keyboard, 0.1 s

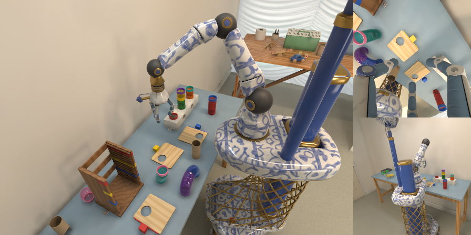R -109 655 789, -1 100 -1, 23 1 97, 68, tips 0 -42 146, 37 21 147, -36 21 146. Base. Camera 903, -3 65 76, 100 5 0

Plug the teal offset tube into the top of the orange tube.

> x1 B 0 0 3.1
